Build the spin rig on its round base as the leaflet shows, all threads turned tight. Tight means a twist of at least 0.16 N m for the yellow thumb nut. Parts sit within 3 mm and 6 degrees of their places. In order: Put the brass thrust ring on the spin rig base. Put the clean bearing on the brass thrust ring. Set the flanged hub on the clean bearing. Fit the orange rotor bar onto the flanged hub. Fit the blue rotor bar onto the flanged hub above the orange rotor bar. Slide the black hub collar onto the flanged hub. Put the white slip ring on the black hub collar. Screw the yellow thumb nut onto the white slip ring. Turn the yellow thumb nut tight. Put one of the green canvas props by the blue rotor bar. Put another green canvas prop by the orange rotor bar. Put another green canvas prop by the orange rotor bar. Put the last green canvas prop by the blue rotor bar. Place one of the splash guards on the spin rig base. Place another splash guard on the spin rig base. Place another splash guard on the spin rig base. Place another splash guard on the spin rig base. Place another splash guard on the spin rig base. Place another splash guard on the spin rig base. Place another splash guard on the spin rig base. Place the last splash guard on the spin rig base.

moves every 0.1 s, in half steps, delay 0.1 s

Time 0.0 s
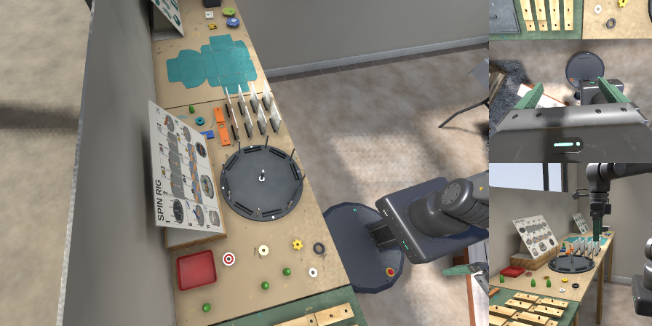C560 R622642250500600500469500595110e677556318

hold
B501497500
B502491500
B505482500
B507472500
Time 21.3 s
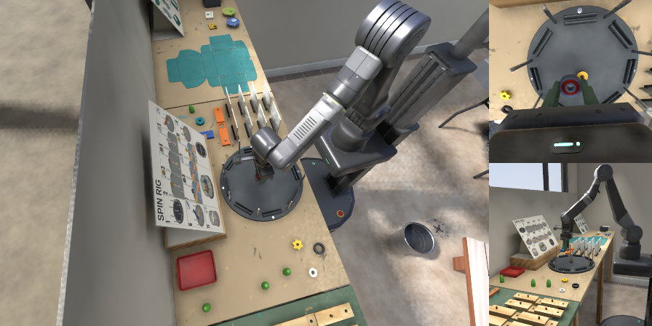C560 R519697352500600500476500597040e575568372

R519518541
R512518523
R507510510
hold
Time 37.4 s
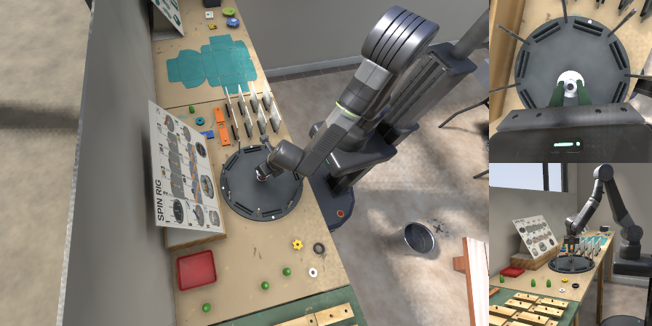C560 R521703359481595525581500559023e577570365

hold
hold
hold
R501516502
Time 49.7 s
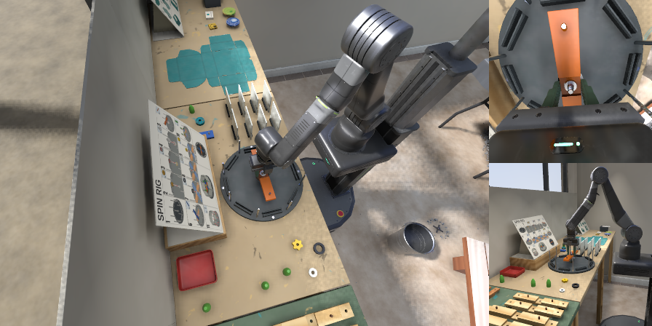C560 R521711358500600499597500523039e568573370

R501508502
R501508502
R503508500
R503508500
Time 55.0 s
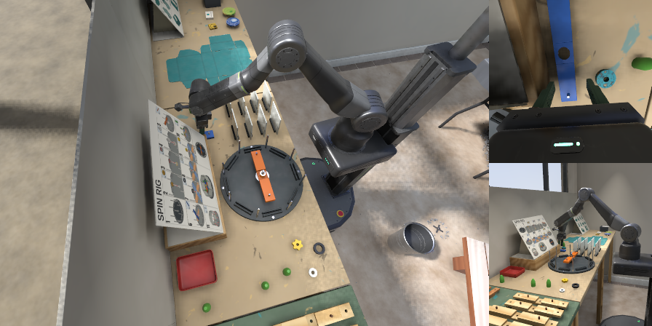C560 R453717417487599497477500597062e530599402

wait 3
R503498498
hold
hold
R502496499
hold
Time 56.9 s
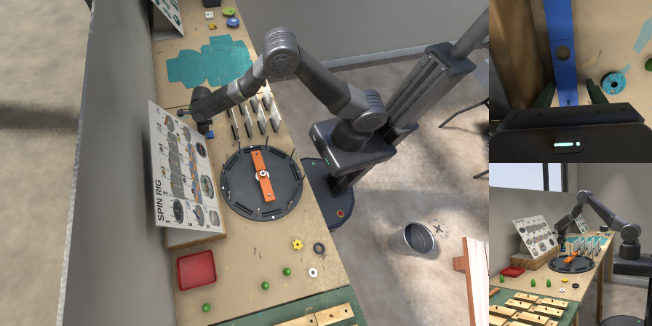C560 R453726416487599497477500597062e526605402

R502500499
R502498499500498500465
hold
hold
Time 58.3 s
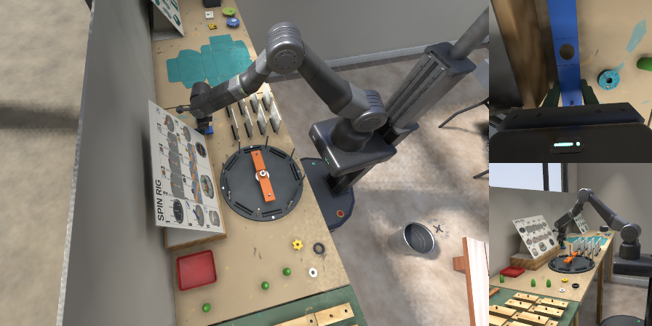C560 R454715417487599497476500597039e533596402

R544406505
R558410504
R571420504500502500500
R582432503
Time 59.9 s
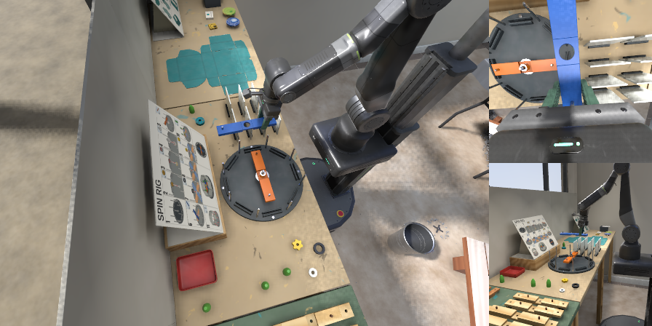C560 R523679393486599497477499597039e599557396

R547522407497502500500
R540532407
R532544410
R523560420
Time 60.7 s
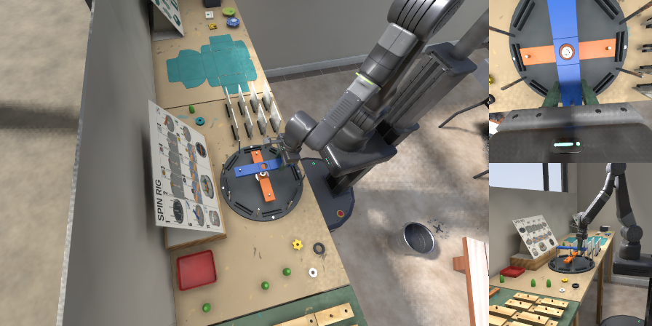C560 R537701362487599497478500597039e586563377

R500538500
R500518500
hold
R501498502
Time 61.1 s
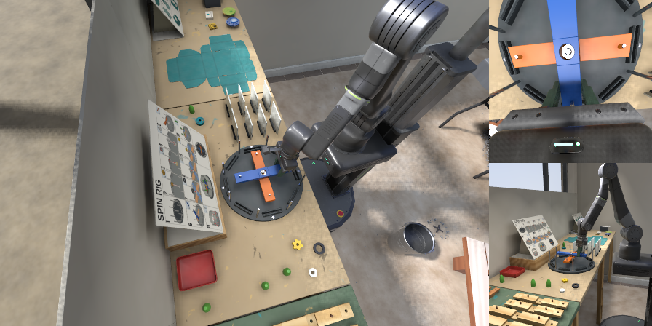C560 R536708361487599496478501597039e581566373

hold
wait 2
R500500503
hold
hold
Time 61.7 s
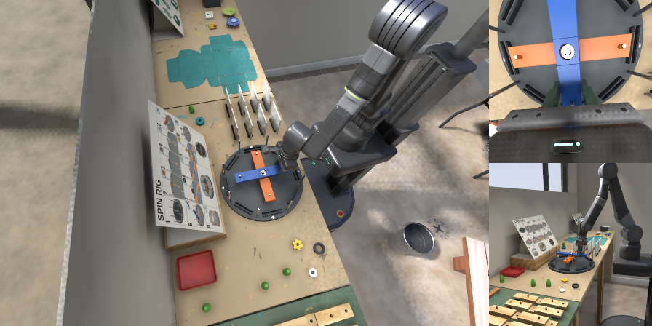C560 R536708362487599496478501597039e581566373

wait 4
R500500503
R500502503
R500504503
R501504502
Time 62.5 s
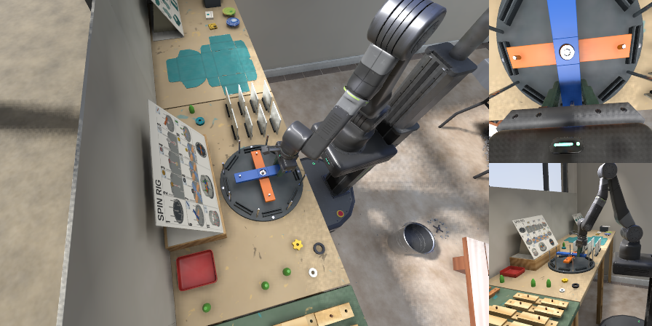C560 R536709362487599496478501597039e580566372

R501504502
R501504502
R501506502
R501508502
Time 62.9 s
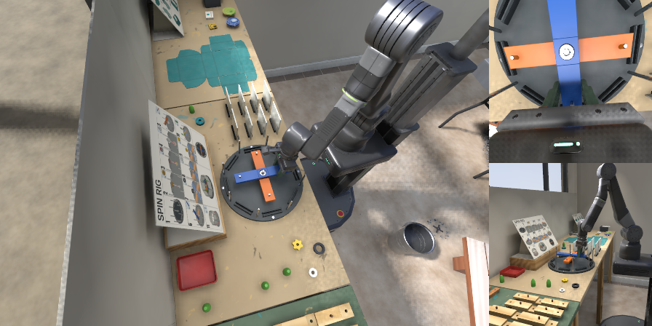C560 R536710362487599496478501598039e579567371

R501508502
R501506502
R500504500
R500504500
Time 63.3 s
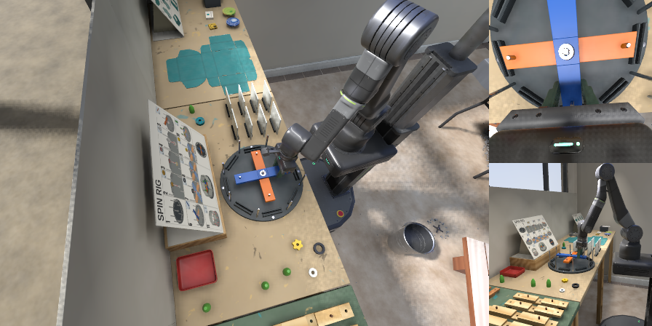C560 R536712362487599496478501598039e577568370

R501504502
R501508502
R501508502
hold
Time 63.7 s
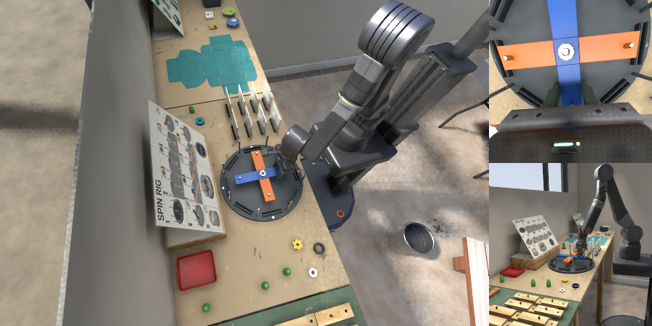C560 R536714362487599497478500598039e576569369

hold
R501500502500500500517
hold
hold
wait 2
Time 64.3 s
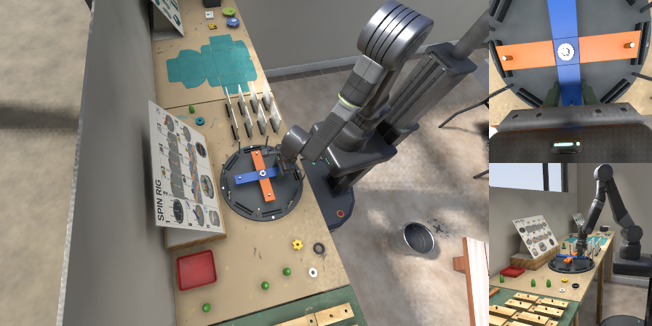C560 R536714362487599497478500598052e576569369

hold
hold
hold
R502480499500500500506
R504458495
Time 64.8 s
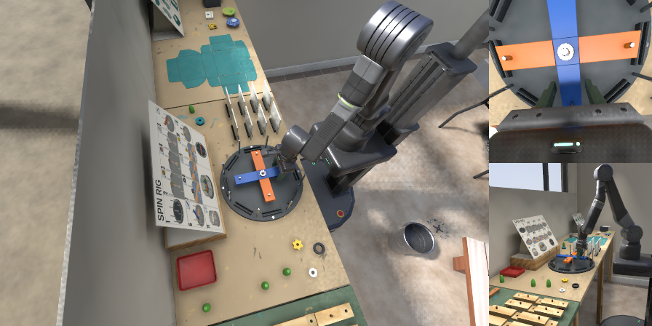C560 R536712362487599497478500597056e577568370

R513440480
R521432462502500499500
R532442436502500496500
R540460417501498494500
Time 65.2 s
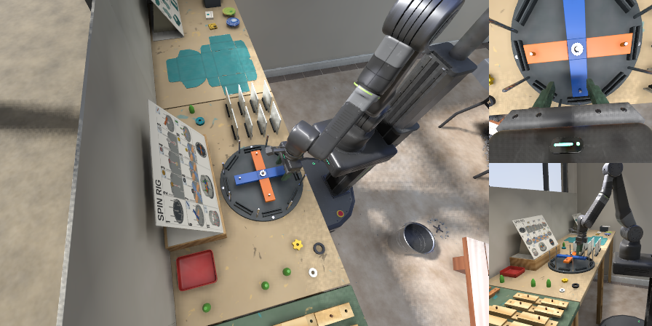C560 R541699353488599497478500598062e591562375

R546480408501498494500
R548494404501500494500
R548504401501500494500
R548510404500500493500
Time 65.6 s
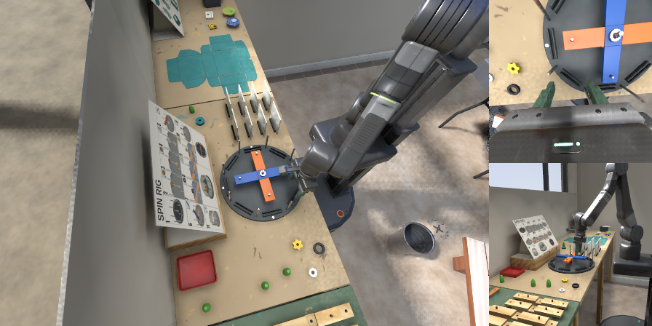C560 R551696332491600499477499597062e597563368

R548514404500500493500
R546518405501500494500
R546524405501498494500
R546528408500498493500
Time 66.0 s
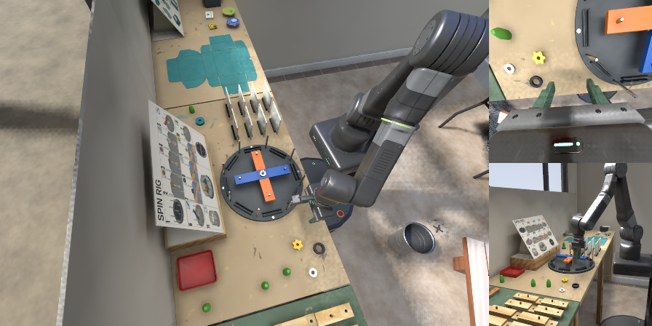C560 R562700311495600500477499597062e599568355

R545536411
R542544416499500496500
R532552433499500496500
R522554453499500496500
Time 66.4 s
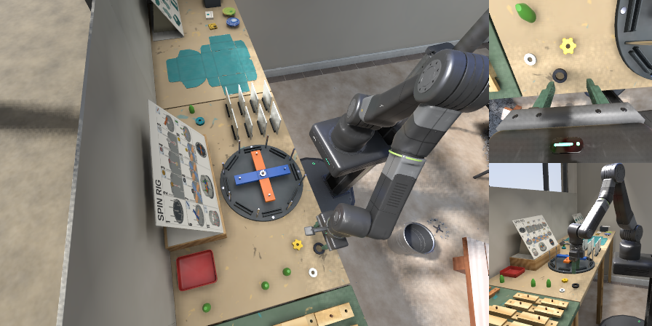C560 R571710292499600500476499597062e601577339

R514546475
R507536490
R502520499
hold
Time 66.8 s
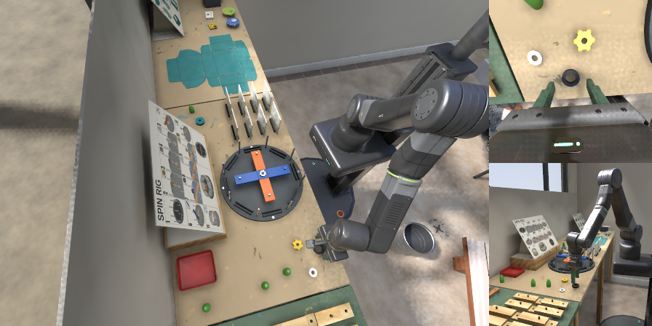C560 R573718288500600500476500597062e600583332

hold
hold
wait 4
R501512502
R502526503
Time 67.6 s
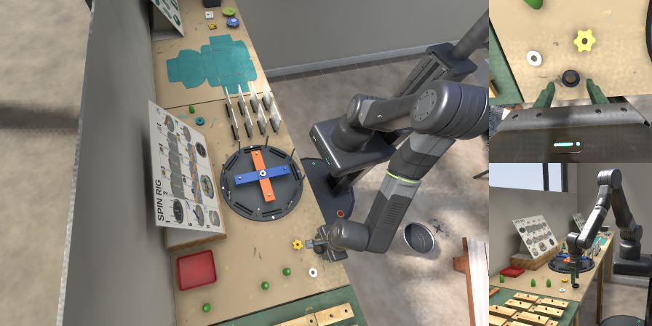C560 R573719288500600500476500597062e600583332

R501532504
R501530504
R500522503
R501512502
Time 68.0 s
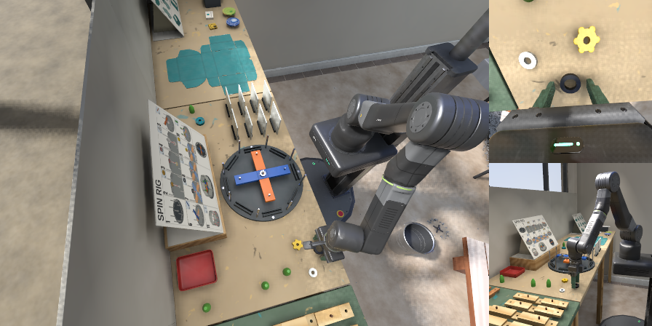C560 R573726289500600500476500597062e599587328

hold
hold
R500498503500500500467
hold
hold
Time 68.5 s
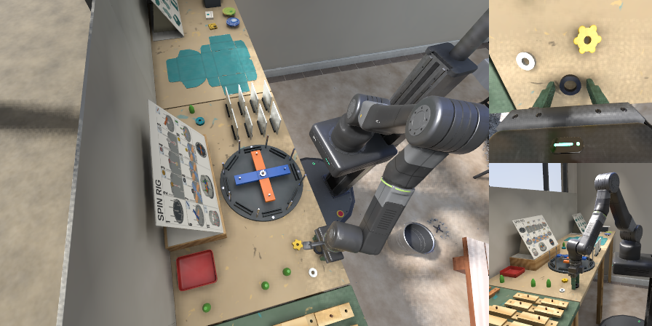C560 R573726289500600500476500597056e599588327

hold
hold
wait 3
R500480503
R498456504
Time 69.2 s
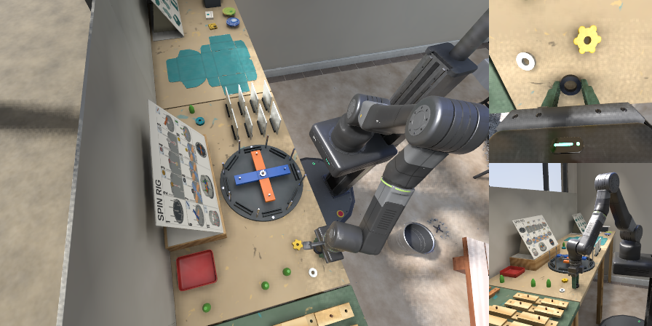C560 R573726289500600500476500597040e599586328

R492434516
R483418528
R469416546
R457424560
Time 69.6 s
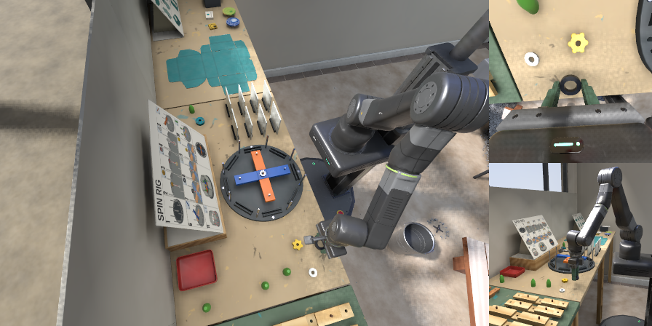C560 R570710293500600500476500597040e599576341

R449438571
R445450579
R443460583
R440468586
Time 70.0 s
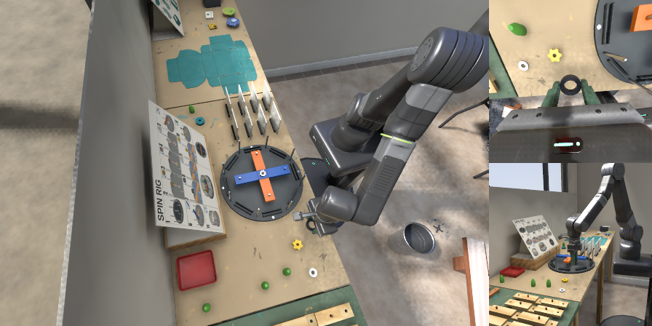C560 R558697309500600500476500597040e596568357

R438474587
R438480590
R438484590
R436488591
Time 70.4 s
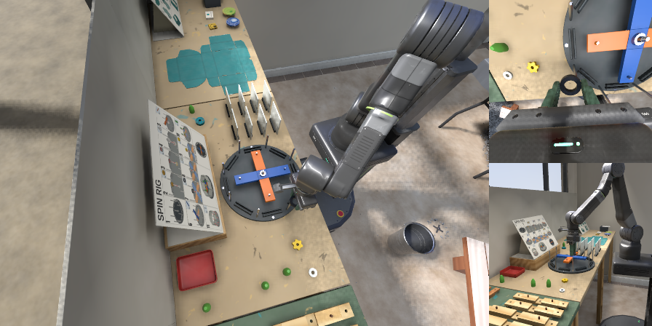C560 R544692328500600500476501597040e591564368

R435494589
R436502588
R438514587
R443530581
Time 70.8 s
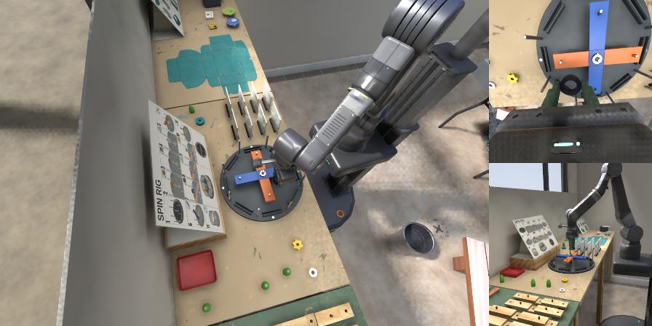C560 R530692348500600500477501597040e584564375

R458548557
R476560531
R491554514
R498538504
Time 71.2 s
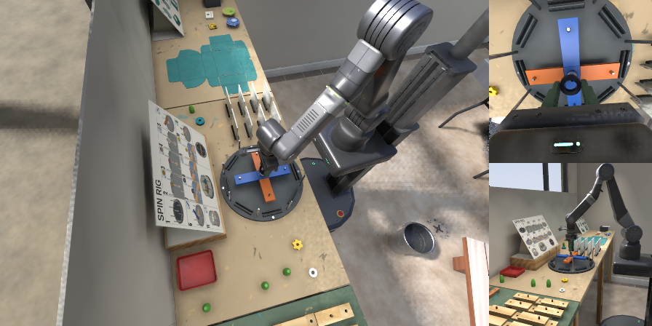C560 R521703358500600500476500597040e573570373

R501518502
R503504500
hold
hold
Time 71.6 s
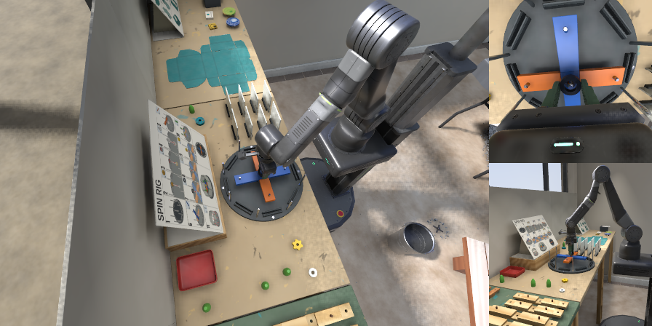C560 R521706358500600500476500597040e571571371

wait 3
R501500502
R501504502
R503506500
R503508500
R501508502
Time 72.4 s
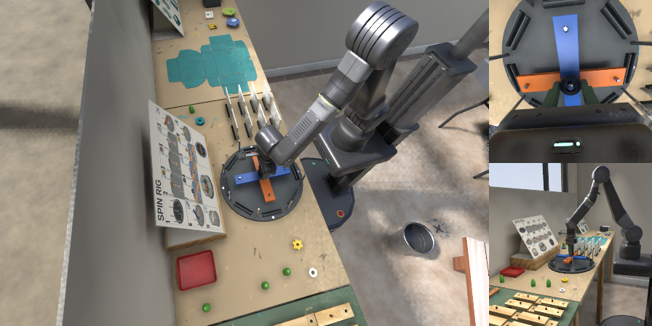C560 R521707358500600500477500597040e570571371

R501510502
R501510502
R503510500
R503506500
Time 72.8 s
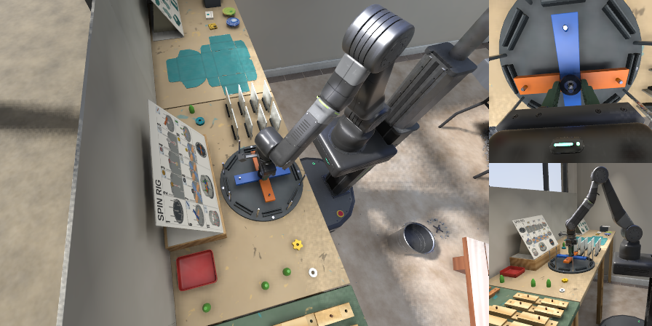C560 R521710358500600500476500597040e568573370

R501502502
hold
hold
R501502502500500500517
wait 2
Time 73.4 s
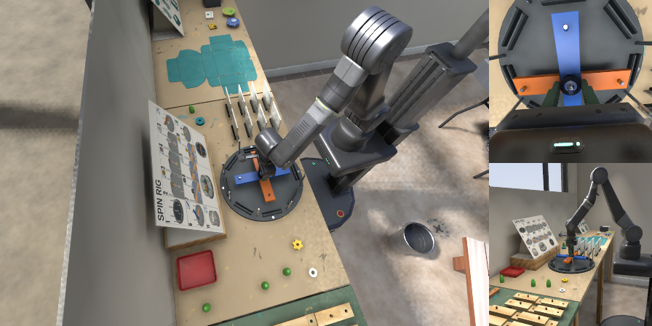C560 R521710358500600500476500597040e568573370

hold
hold
hold
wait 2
R503480500500500500492
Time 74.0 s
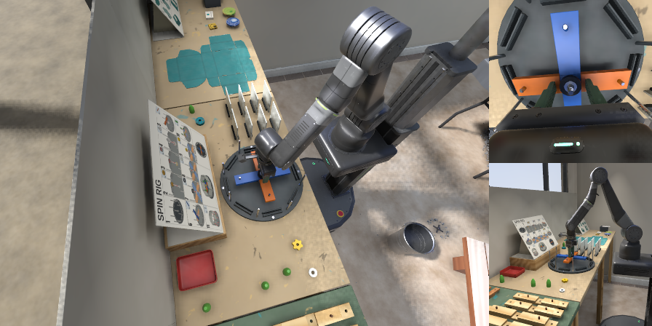C560 R521711358500600500476500597057e568573369

R505462496
R511446482
R518440464
R530448440500498500500
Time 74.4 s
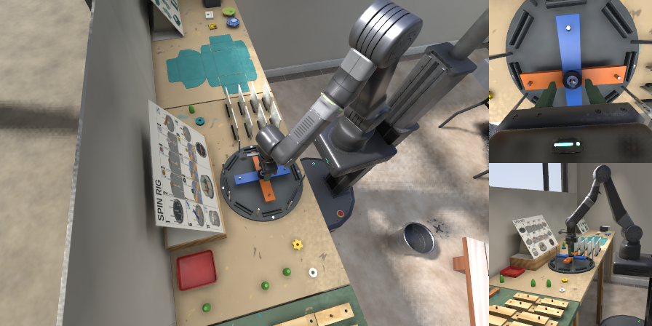C560 R523702355500600500476500597049e577568372

R537466419500496500500
R541482411500496500500
R542494410500496500500
R542502410499496498500
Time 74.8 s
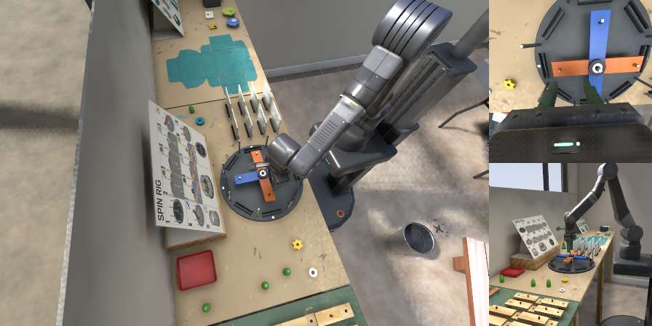C560 R531695337500600501474499597049e584567366

R542508410499496498500
R542514410500496500500
R544516412498496501500
R542518413497496500500
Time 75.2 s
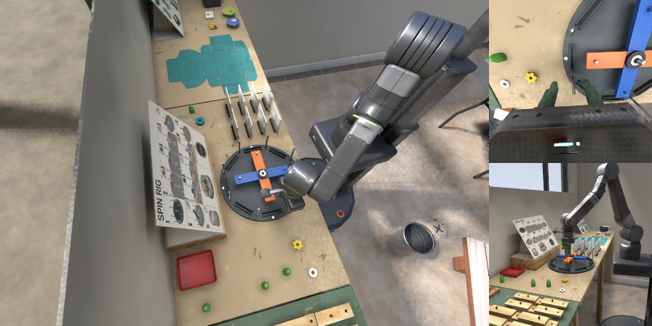C560 R541698317499600501471499596049e588570356

R541518411499496498500
R541520411499496498500
R542522413497496500500
R542524416
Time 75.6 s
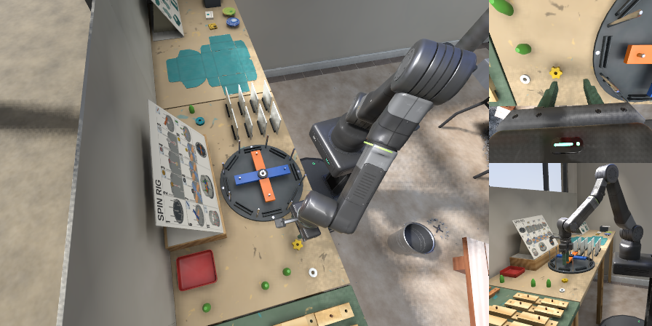C560 R550702297500600501468499595049e591576343

R540528417500496500500
R539532418
R537534422497496500500
R530536437
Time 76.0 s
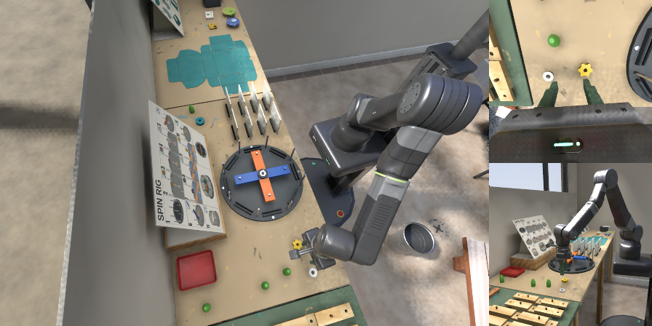C560 R559709278500600501466499594049e595585331

R524538452
R515534471
R508526487
R502514496
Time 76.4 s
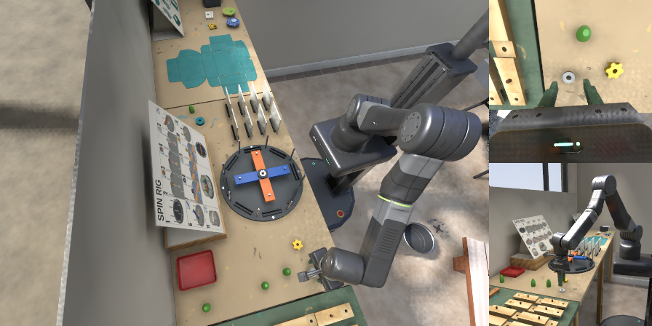C560 R564717268500600500465500594049e596592324

R501504502500498500500
hold
hold
hold
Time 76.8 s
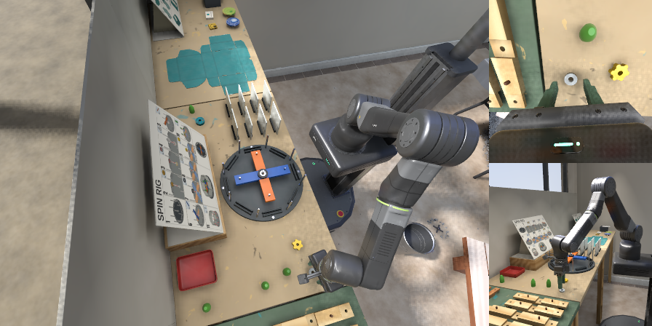C560 R564718268500600500464500593049e596592323

hold
hold
R501498504
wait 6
R501510502
R501524502
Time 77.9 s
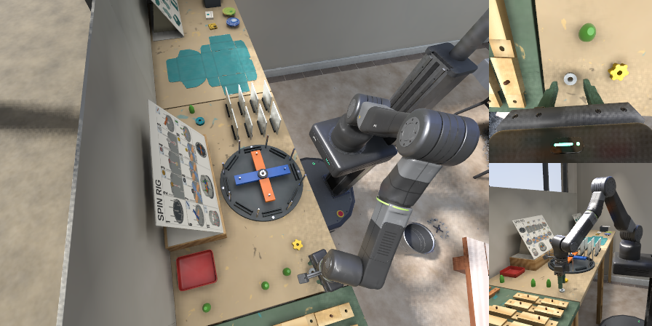C560 R564719268500600500464500593049e596593323

R501530502
R501528502
R501520502
R501512502
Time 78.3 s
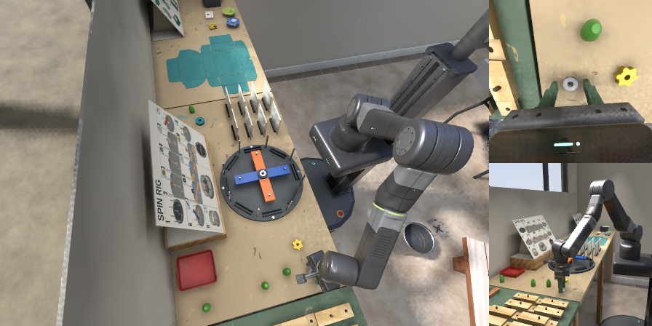C560 R564726268500600500464500593049e595597320

hold
hold
R500498503500500500467
hold
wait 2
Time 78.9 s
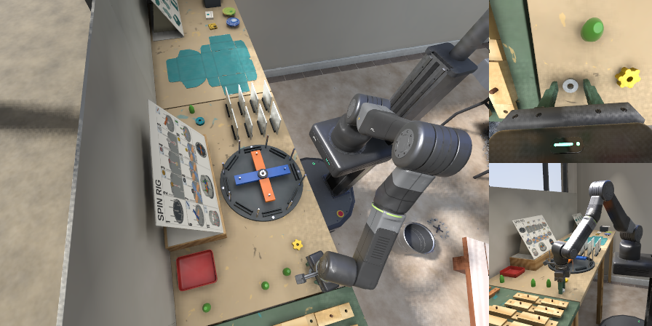C560 R564726268500600500464500593049e595597319

hold
hold
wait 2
R499480506
R497460512
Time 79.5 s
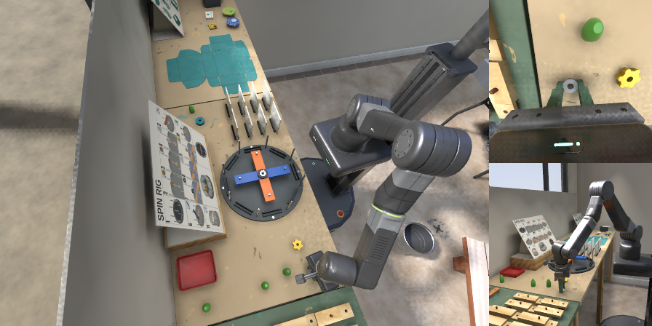C560 R564726268500600501464499593027e595596320

R487446535
R475442559
R465444579
R462450589
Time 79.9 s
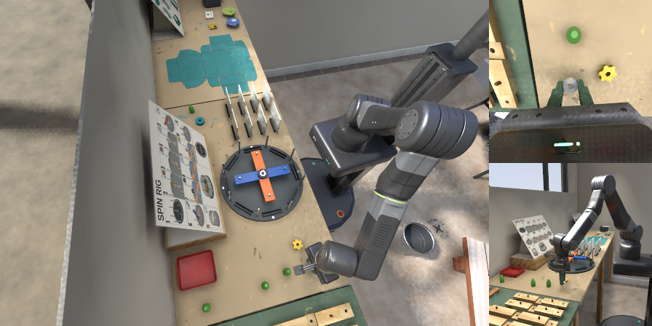C560 R559714277500600500464500593027e593585331

R460456593
R458460594
R458462594
R457466595
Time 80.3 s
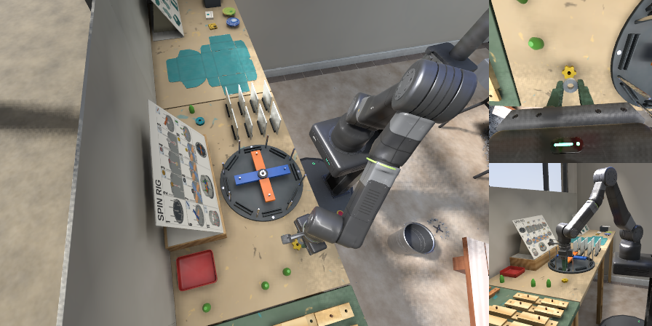C560 R550705298500600500464500593027e589575346

R458468597
R458470597
R456472598
R456474598
